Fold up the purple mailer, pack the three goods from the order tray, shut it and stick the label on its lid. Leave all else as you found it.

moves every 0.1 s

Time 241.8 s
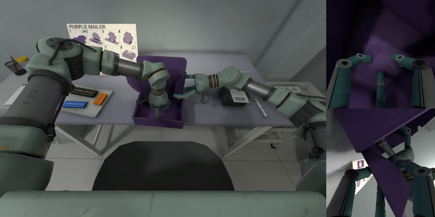C553 R515603359406534509466419453041t500481647i541523647m483509647e614577299 L493631345499600501419499559052t500537646i528484644m472484645e431546326 E500553

R498499502i499500500m506497500
Ri499500500m506497499
Ri499500500m507497499
Rt500508497i489495498m510495494
Rt500517492i477488494m520490486
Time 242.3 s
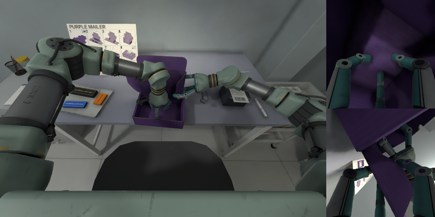C553 R515603359406534509466419453040t500478647i542523647m487506648e614577300 L493631345499600501419499559052t500537646i528484644m472484645e431546326 E500553

Rt500523487i466482488m528486477
Rt500517490i469483489m526489480
R502499499t500515493i470483489m522493486
Rt500514493m521494488
Ri474485489
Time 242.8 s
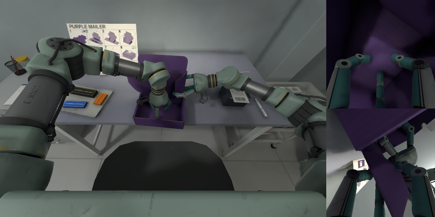C553 R514603360406534510465419453021t500490642i533519646m494499642e614577299 L494631345500600501420499559052t500536646i528482644m472482645e431545326 E500553

hold
Ri474484488
hold
hold
Rm521495487
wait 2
R501497498t500511494i478486490m517497491
R500496498t500508496i481487492m514499494
R499494498t500507497i483488493m512501495
R498493498t500506497i484490494m511502497
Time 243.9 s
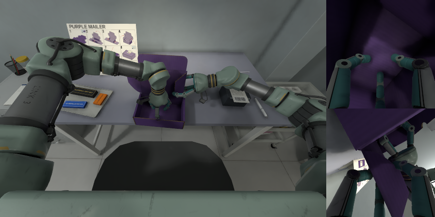C553 R514603360407534511465419453021t500489643i534518646m494499642e614576299 L493631345500600501420499559052t500536646i528483644m472483645e431545326 E500553

R498491498t500506497i485491494m510503497
R498490498t500506497m509504498
R499489498t500506497i485493494m508506498
R500488498i485494495m508507499
R502487498t500506497i484495495
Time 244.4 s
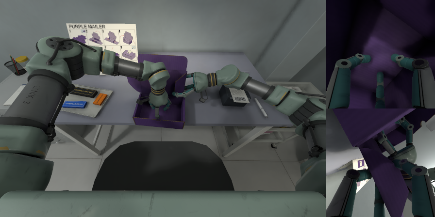C553 R514601359407534510465419453024t500487644i537515646m494497643e614575300 L493631344500600501420499559052t500536645i528482645m472482645e431545326 E500553

R503487499i483497495
R503487499
R503486499i484498497m510500494
R504487499
R504489499
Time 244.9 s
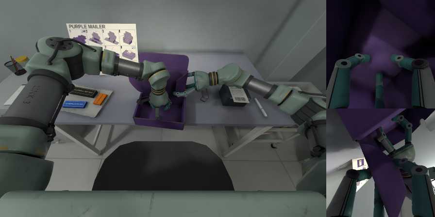C553 R515599359407534510465419453026t500486644i539515646m494496643e615574299 L494630344500600501420499560052t500534645i529481645m473480645e431545326 E500553

Rm510502495
R504490500
R504491500
R504492500
hold
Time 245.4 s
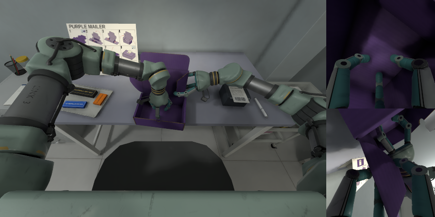C553 R515599359407534510465419452027t500486644i540515647m493496643e615574299 L494630344500600501420500560052t500533645i529481645m473480645e431545326 E500553

hold
hold
R501499500t500503499i491499499m505501498
R500503500t500501500i499500500m501500500
R499506500t500498500i501501500m499501500
R499508499t500497500i502501500m498501500
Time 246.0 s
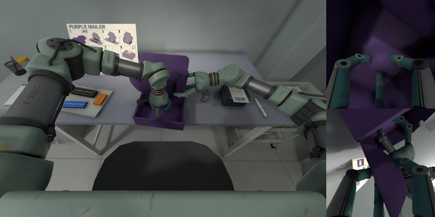C553 R515601359406534509466419452031t500485645i542517647m492497644e615575299 L494631345500600500420500560052t500534645i529481645m472480645e431546326 E500553

R498509499t500496500i502502500m497502500
R498509500t500488501i504505500m489509501 Lt500504501
Rt500479501i512511499m475519502
R499503500t500473502i520517498m469523503
R500501500t500470501i527522496m468523502
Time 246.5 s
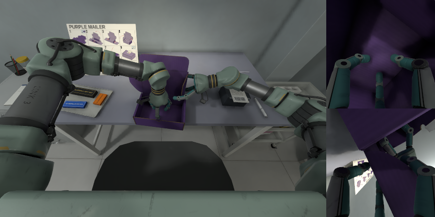C553 R515604359406534509466419453078t500460647i558530647m467515646e614577300 L494631345500600500420500560052t500534645i529481645m472480645e431546326 E500553

R501500500t500474500i528523493m474518501
R504500499i521518493m484512500
R508499499i502502501
R514499497t500497500i492494505
R520499497i489491506
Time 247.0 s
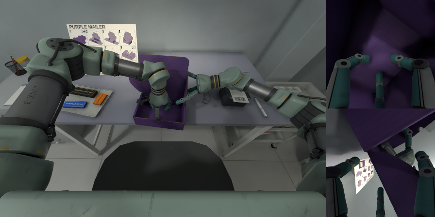C553 R519604359406534509466419453124t500438646i575544644m447530647e615577298 L494631345500600500420500560052t500534645i529481645m472480645e431546326 E500553

R528499496i491493504m499501500
R534498496
R537496496
R536494497i498499500
R532492500i497499500
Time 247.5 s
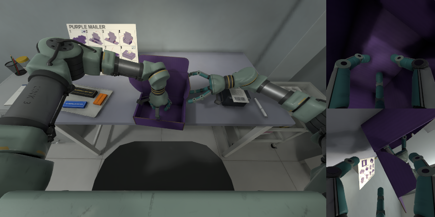C553 R533603358406534509466419453119t500438647i568539647m447531647e622575292 L494631345500600500420500560052t500534645i529481645m472480645e431546326 E500553

R525491503i496498499
R515493503i495497499
Ri495497500
Ri495497500
Ri494497500
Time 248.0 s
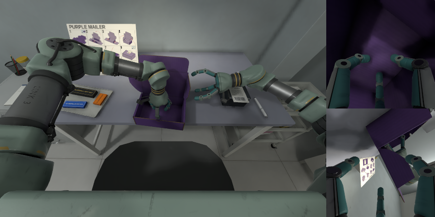C553 R539601359406534509466419453113t500438647i560535647m447531647e624573290 L494631345500600500420500560052t500534645i529481645m472480645e431546326 E500553

Ri494496500
Ri494497500
hold
Ri498499500
R498499501
hold
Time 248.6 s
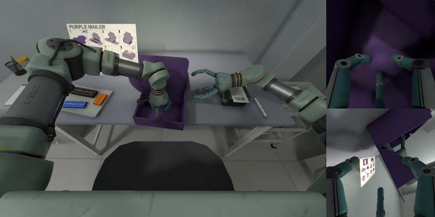C553 R539601359406534509466419453108t500438647i554531647m447531647e623573290 L494631345500600500420500560052t500534645i529481645m472480645e430546326 E500553

hold
hold
Rt500503500i497498500m503498500
R498499499t500511500i490494500m510494500
R497498499t500511500i490494500
R496498499t500509500i490494500m510494500
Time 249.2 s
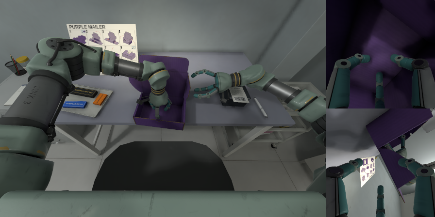C553 R538601359406534509466419453089t500448647i545526647m455526647e623574290 L494631345500600500420500560052t500534645i529481645m472480645e430546326 E500553

R496497499500501500500t500505500i490494500m510494500
R495497499t500504500i490494500m510494500
R495497498t500504500i490494500m510494500
R494497498500501500500t500511500i491495500m505497500
R494497498t500512500i495497500m505497500
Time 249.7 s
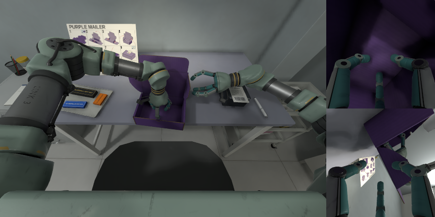C553 R537600358406534510466419453063t500457647i532519647m467519647e623573290 L494631345500600500420500560052t500534645i529481645m472480645e430546326 E500553

R495497499500502500500t500511500i496498500m504498500
R495497499t500505499i491495498m511494498
R495497499t500503500i499499500m502499500
R494497498t500507498i492495497m508495497
R494498499500501500500t500501501i503502501m497502501
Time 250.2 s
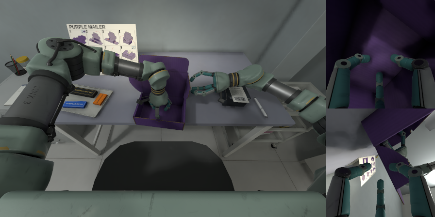C553 R535599358407534511465419454044t500468646i525514645m475515645e624573290 L494631345500600500420500560052t500534645i529481645m472480645e430546326 E500553

R495498499
R495498499t500497501
R492498498m498501500
R488498498
R484499498
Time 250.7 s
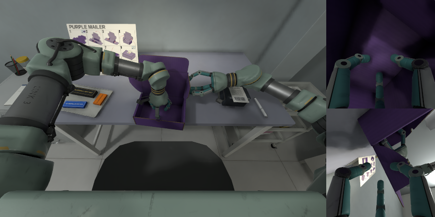C553 R532599358407533512465418454052t500466647i529517647m471517647e623573290 L494631345500600500420500560052t500534645i529481645m472480645e430546326 E500553

R484499498
R484499499
R484499501
R484499502
R485499502
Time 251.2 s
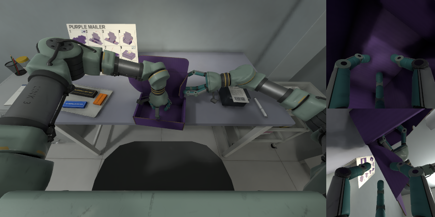C553 R526599358407533512465418454052t500466647i529516647m471517646e621574293 L494631345500600500420500560052t500534645i529481645m472480645e430546326 E500553

R490499502
R494499501
Ri500501500
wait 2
R496499497t500505500m504498500
R495499495
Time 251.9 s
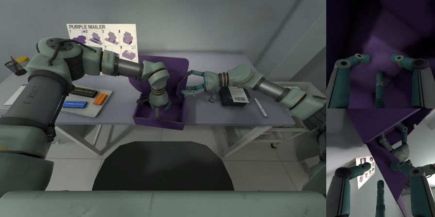C553 R524599358407533512465418454052t500467647i530517647m471517646e620574294 L494631345500600500420500560052t500534645i529481645m472480645e430546326 E500553

R493500494t500505500m504498500
R494500495t500505500m504498500
R494500497t500505500m504498500
R494499498t500505500m504498500
R494499500t500505500m504497500
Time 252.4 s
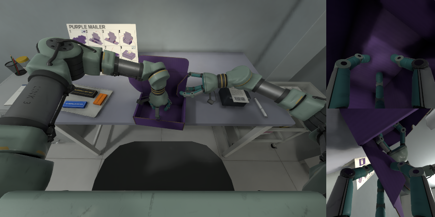C553 R522599356407533512465418454042t500475647i530517647m477513646e620574294 L494631345500600500420500560052t500534645i529481645m472480645e430546326 E500553

R493499500t500505500m504497500
R494499501t500500499m504498500
R494499501t500499500m504498500
R494499502t500498500m504498500
R494499502500501499500m504498500
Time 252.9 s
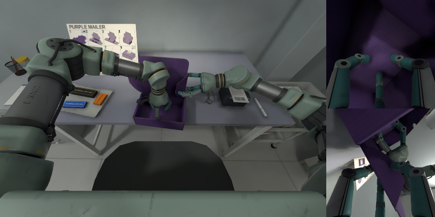C553 R520599356407533512465418454037t500477647i530517647m482510647e619574295 L494631345500600500420500560052t500534645i529481645m472480645e430546326 E500553

R495499503m505498500
R495499502m505498500
R495499503500500500500m505498500
Rm505497500
R496499502m505497500
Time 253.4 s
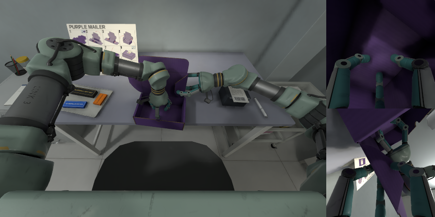C553 R519599358407534512464419454033t500476647i530517647m488507647e618574296 L494631345500600500420500560052t500534645i529481645m472480645e430546326 E500553

R497499502t500505498i493496498m506497496
Rt500506498i492496498m506497496
Rt500506498i492496498m506497496
R499500500
Rt500502500i494497499
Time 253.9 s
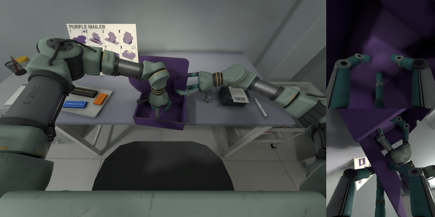C553 R518599358407534512464419454022t500482645i527515646m492503645e618574297 L494631345500600500420500560052t500534645i529481645m472480645e431546326 E500553

Rt500502500
hold
Ri495497498m505499498
Rt500501499i495497498m505498498
R500500500t500501500
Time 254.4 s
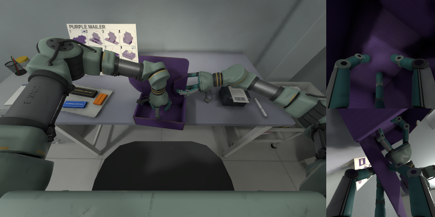C553 R518599358407534512464419454019t500484645i525514646m492503645e618574297 L494631345500600500420500560052t500534645i529481645m472480645e431546326 E500553

Rt500501500i495497499
Rm505499498
Rt500501500
Rt500501500m505499498
Rt500501500i495497498
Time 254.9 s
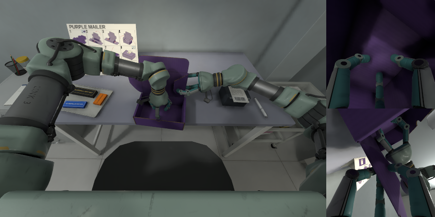C553 R518599358407534512464419454017t500486644i523514646m493502645e618574297 L494631345500600500420500560052t500534645i529481645m472480645e431546326 E500553

Rt500501500m505499498
Rm506499498
Rt500501500
hold
Ri495497499
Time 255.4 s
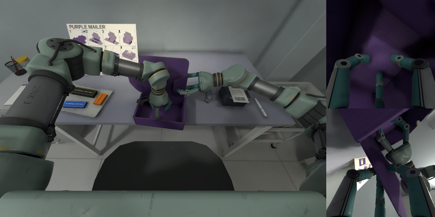C553 R518599358407534513464419454015t500487644i523513645m494502645e618574297 L494631345500600500420500560052t500534645i529481645m472480645e431546326 E500553

Rt500501499i494497498m506498497
R499499499t500502499i493496498m507498497
Rt500503499i492495497m509497496
Rt500504499i492495497m509496495
Rt500504498i491495496m510496494
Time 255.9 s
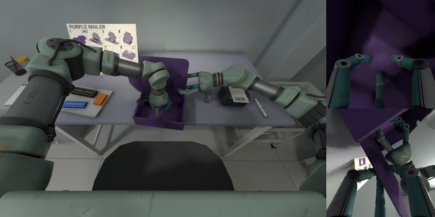C553 R518599358407534513464419454010t500489644i519511645m495501645e618574297 L494631345500600500420500560052t500534645i529481645m472480645e431546326 E500553

Rt500502499i495497498m508497496
Rt500498502i501501501m502500500
hold
Rt500498501
Rt500507496i490494495m512494492
